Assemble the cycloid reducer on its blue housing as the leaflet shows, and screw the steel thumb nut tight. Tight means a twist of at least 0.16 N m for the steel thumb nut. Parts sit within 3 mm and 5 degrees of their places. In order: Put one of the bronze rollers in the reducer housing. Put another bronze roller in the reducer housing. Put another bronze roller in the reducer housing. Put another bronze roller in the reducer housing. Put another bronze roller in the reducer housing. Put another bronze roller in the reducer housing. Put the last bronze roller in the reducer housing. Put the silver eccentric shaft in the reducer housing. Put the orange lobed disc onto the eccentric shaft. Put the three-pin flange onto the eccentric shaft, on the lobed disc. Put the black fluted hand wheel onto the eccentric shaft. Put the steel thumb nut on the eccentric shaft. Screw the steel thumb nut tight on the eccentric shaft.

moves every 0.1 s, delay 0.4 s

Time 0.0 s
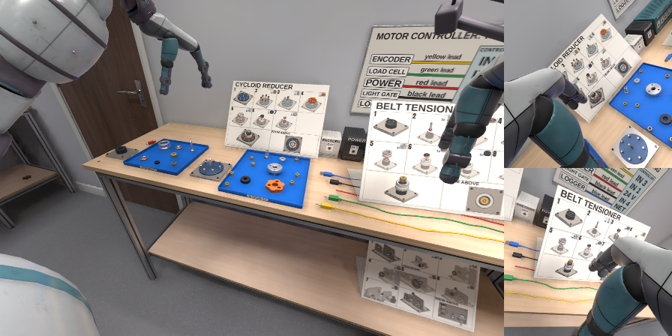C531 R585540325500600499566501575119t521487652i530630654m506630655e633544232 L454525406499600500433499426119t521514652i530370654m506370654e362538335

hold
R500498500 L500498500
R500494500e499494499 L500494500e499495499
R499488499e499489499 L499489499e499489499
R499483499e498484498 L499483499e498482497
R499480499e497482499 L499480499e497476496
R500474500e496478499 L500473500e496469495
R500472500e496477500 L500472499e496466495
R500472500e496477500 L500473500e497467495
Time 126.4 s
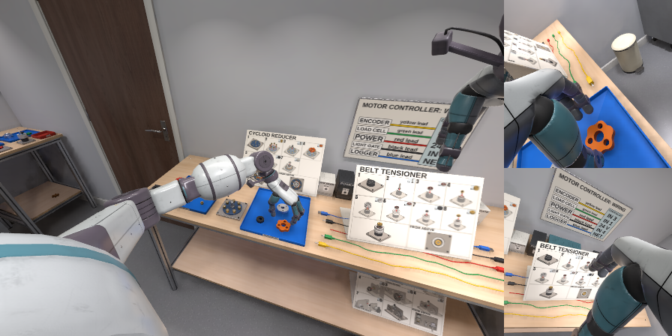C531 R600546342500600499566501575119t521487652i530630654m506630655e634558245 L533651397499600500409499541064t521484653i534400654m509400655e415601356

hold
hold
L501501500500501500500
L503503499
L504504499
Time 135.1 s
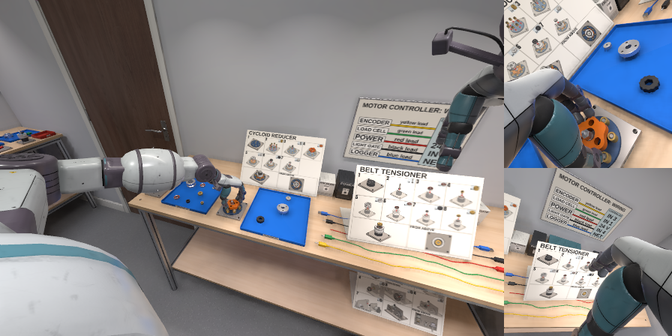C531 R600546342500600499566501575119t521487652i530630654m506630655e635558245 L479654424500600500425500434051t521481653i533410655m509409654e372564343

Lt500495500i500503500m500502500
Lt500499500i500501500m500501500
Lt500501500i500499500m500499500
hold
Lt500501500i500499500m500499500
Lt500502500i500496500m500496500
Lt501502500i500494500m500494500
Lt501500500
Lt501499500
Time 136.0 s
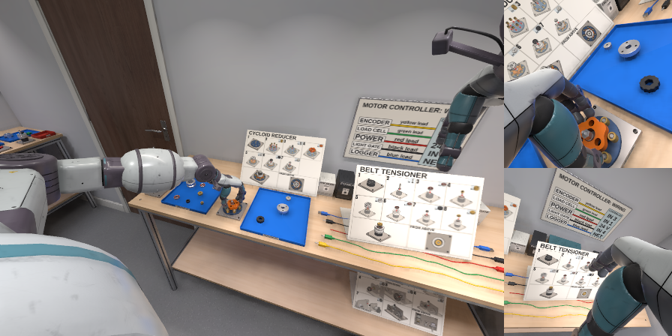C531 R600546342500600499566501575119t521487652i530630654m506630655e635558245 L479654424500600500425500434053t520482653i534409655m509408655e372564343

hold
Lt500499500
hold
hold
L500494500t500502500i500497500m500497500
L501487500
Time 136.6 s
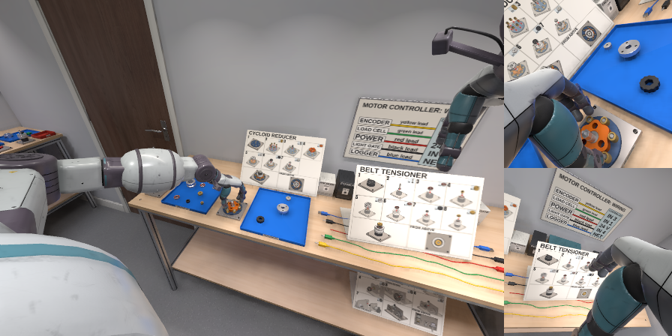C531 R600546342500600499566501575119t521487652i530630654m506630655e635558245 L479654424500600500425500434059t521482653i534403655m509402655e372564343

L507477500
L516473498500499500500
L531477498
L545487497500499500500
L553496496499498500500
L555499497
L555500497500498501500
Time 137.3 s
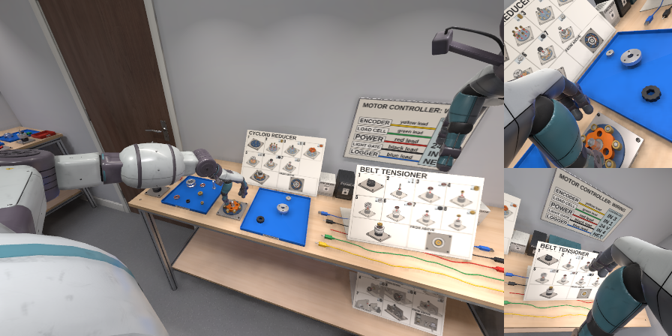C531 R600546342500600499566501575119t521487652i530630654m506630655e635558245 L482646424500600500425501434064t521484653i534400655m509400655e372562343

L555500496
L555500495501498500500
L553502495
L549508496501498500500
L542514497
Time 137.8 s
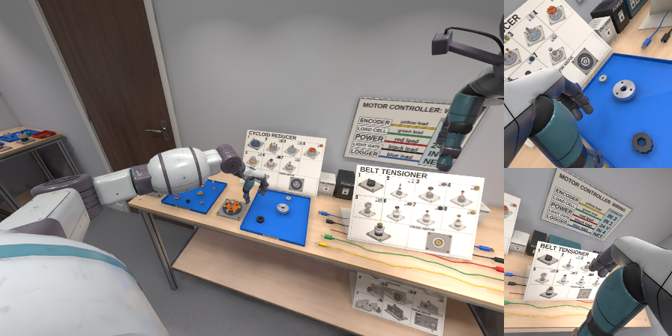C531 R600546342500600499566501575119t521487652i530630654m506630655e635557245 L507643422500600499427500432064t521484653i534400655m509400655e387585349

L529520498
L515522499e513510500
L504518499
L500512499
L499506500
